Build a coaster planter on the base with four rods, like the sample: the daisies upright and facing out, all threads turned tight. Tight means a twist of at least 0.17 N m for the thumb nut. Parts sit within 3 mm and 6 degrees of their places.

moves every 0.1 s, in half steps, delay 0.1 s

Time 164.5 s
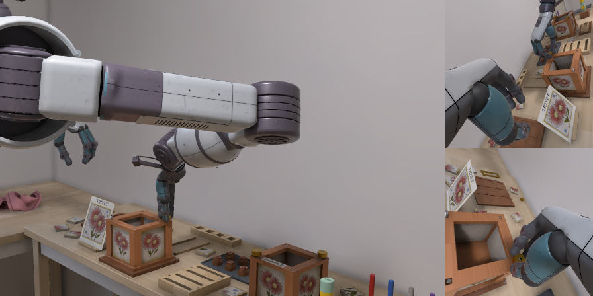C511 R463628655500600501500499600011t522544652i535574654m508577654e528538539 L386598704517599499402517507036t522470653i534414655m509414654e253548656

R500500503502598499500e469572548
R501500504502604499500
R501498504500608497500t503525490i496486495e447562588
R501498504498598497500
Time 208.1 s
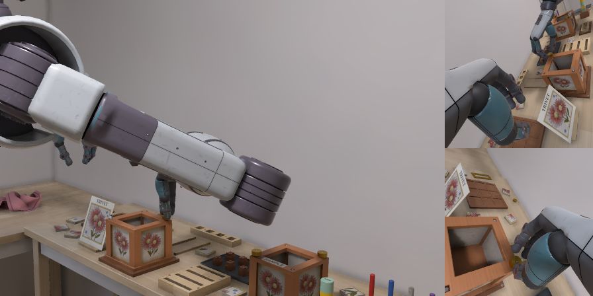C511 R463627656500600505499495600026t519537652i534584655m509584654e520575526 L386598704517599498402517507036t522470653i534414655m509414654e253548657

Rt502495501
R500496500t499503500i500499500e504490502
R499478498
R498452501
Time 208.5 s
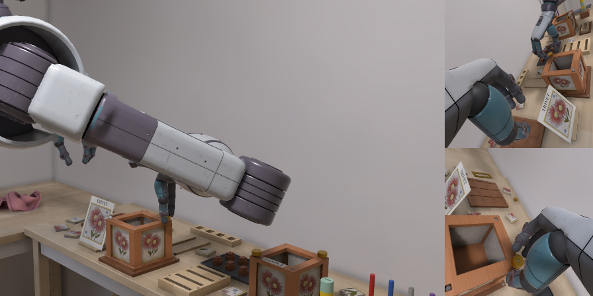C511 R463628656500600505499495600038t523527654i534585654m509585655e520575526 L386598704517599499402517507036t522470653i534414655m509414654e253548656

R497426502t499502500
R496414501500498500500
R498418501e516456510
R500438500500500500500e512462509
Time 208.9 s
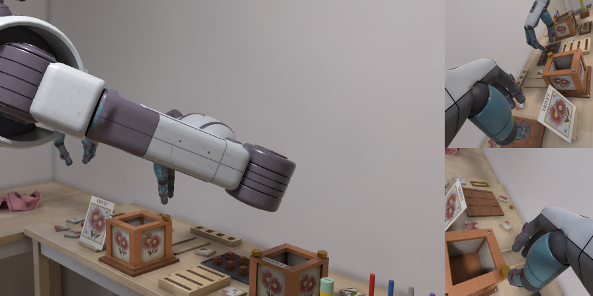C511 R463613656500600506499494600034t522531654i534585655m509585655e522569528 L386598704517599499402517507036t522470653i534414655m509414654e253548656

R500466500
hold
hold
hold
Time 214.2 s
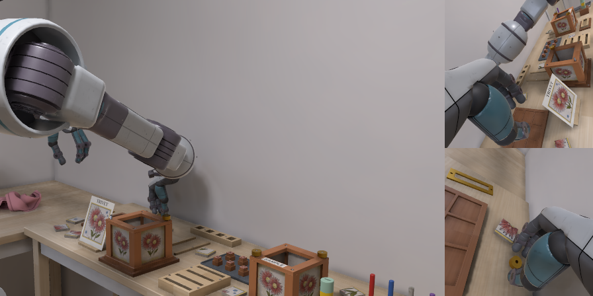C511 R448660764505600505449498586033t521531654i534585655m509585655e457572633 L378600713517599498402517508037t522470653i534413655m509414654e245512680

hold
R500506500
hold
Rt500502500i500497500m500498500
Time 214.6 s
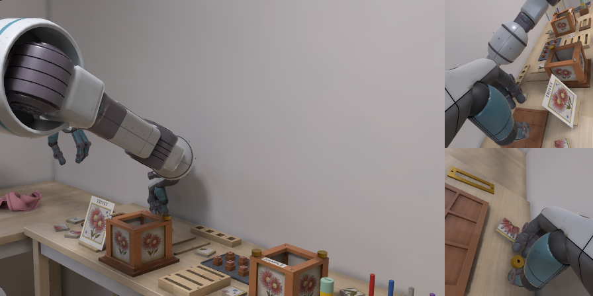C511 R447661764505600505449498586033t521531653i534585655m509585655e455572634 L378600712517599498402517508037t522470653i534413655m509414654e246512680

R503504500t500506500i500494500m500494500
R501502502t500509500i500491500m500491500
R501502502t500512500i500494500m500489500
Rt500506500i500494500m500494500
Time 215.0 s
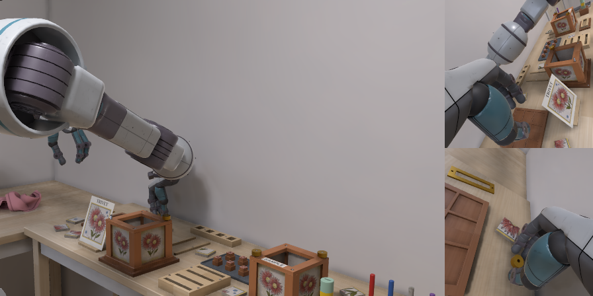C511 R448661764505600505449499586025t521534654i534580655m509580655e455572634 L379600712517599498402517508037t522470653i534413655m509414654e246512680

Ri500495500m500496500
R500502500t501512496i499493498m500495497
Rt502523492i498490496m500491495
R500498500t503524492i498490496m500491495
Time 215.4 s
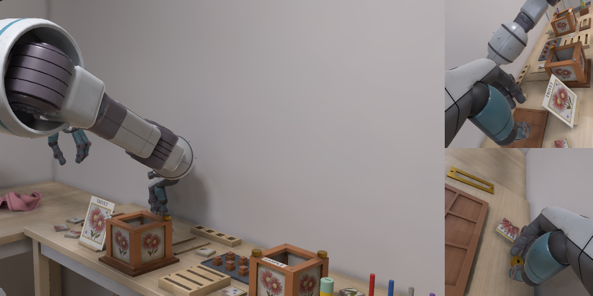C511 R447660764505600505449498586016t521538654i534574655m509574655e456572634 L379600712517599498402517508037t522470653i534413655m509414654e246512680

R500480500t502520493i498491497
R500458497t502521493i498489496m499490496
R498452478500504500500e575486466
R491458456500510500500e597488449
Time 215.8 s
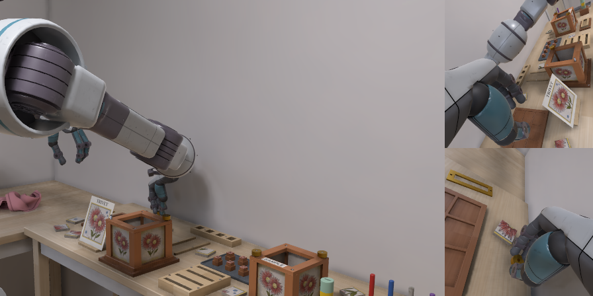C511 R447656764505600505449498586013t522541653i534575655m509574654e460572632 L379600713517599498402517508037t522470653i534413655m509414654e245512680

R487466439501512502500t501521492i497489496e600490439
R482466425500516503500e599488432
R479468409500520503500
R474470396498524501500
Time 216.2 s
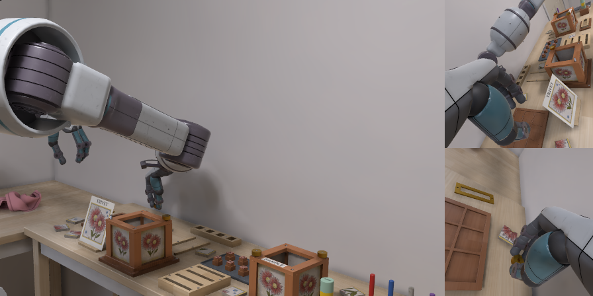C511 R445648752506600506457498590012t522542653i534575654m508574654e481569620 L379599713517599498402517508037t522470653i534413655m509414654e246512680

R472464387498526501500t501524492i498487496m500489495
R471460383498528501500t501525491i498487495m500488494
R472462377497528502500e555508424
R472462380497528502500t500524491e547508430
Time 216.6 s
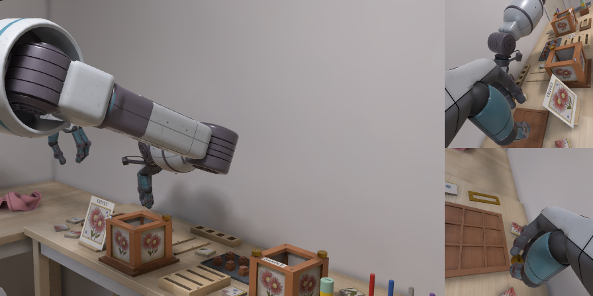C511 R439640729507600505475497597012t522542653i534575655m509574654e498569603 L379600713517599498402517508037t522470653i534413655m509414654e245512680

R473460381497528500500e536508436
R472464380497528500500e528512442
R473460381497528500500e525510447
R472464380496528501500e520510454
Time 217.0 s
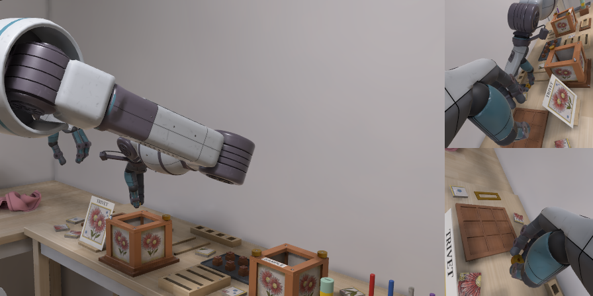C511 R433632703507600503496497600012t522542653i535574654m509574654e507572588 L379600713517599498402517508037t522470653i534413655m509414654e246512680

R472462380497528500500e515510460
R473462381497528500500e508510468
R474464386496526498500e504512476
R475468395496526498500e499514483
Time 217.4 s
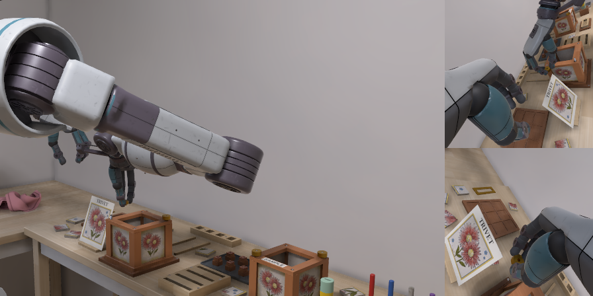C511 R427624677506600502516497599012t522542653i535574654m509574654e511574578 L379600713517599498402517508037t522470653i534413655m509414654e246512680

R477474403497524500500e496516488
R483496430497516500500
R492528463496508498500
R497532490496504498500
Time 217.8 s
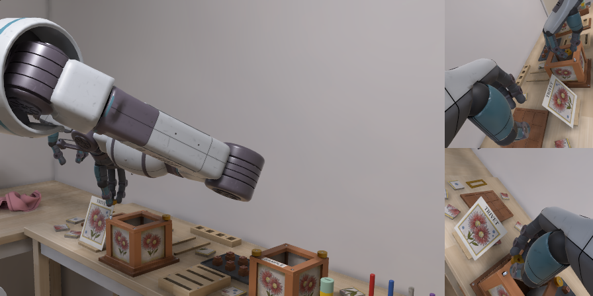C511 R423619657506600501531497595012t522542653i535574654m509574654e511577573 L379600712517599498402517508037t522470653i534413655m509414654e246512680

R499518498
hold
hold
R500500500
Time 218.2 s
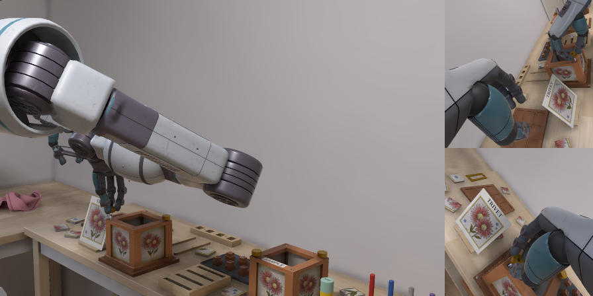C511 R423623656507600499533498594012t522542653i535574654m509574654e509580573 L379600713517599498402517508037t522470653i534413655m509414654e246512680

R500504500
R500510500501500502500
R499512498
R500510497
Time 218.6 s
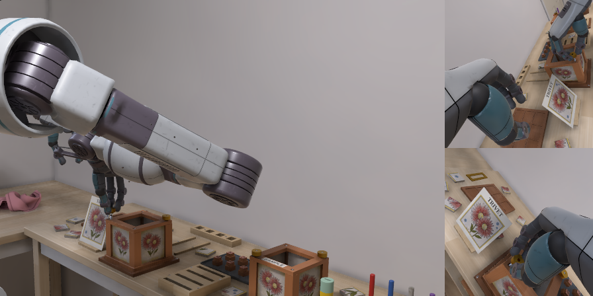C511 R423623656507600499533498594012t522542653i535574654m509574654e509580572 L379600713517599498402517508037t522470653i534413655m509414654e246512680

R502508499
R500508500t499523491m499489495
hold
hold
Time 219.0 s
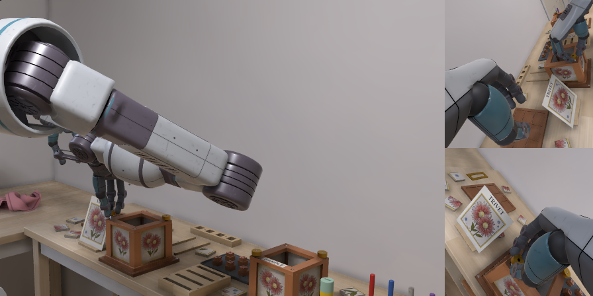C511 R423626656506600500533498594012t522542653i535574654m509574654e509581571 L379600713517599498402517508037t522470653i534413655m509414654e246512680

Rt501524492m500488495
Rt501525491i497487495m500487494
R502502499
R500506500
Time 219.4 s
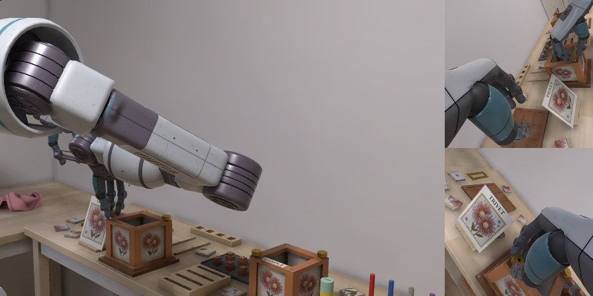C511 R422626656506600500533498594012t521542652i534574654m508574654e509581571 L379600713517599498402517508037t522470653i534413655m509414654e246512680

R500512500
R500510500501500502500
hold
hold
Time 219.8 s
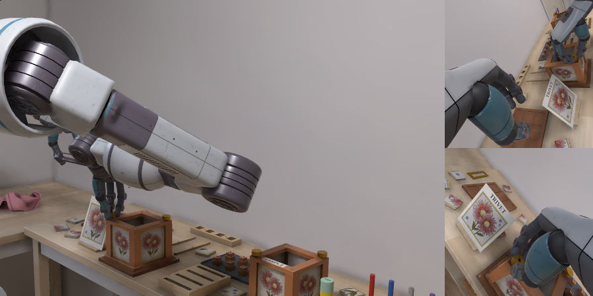C511 R422627656506600500533498594012t520542652i534573654m508574654e509582570 L379600713517599498402517508037t522470653i534413655m509414654e246512680

Rt501519494i498491497m500491496
Rt500507498i499497499m500497499
Rt500499500i500501500m500501500
hold
Ri500501500m500501500
Rt500499500
Rt500497500i500503500m500503500
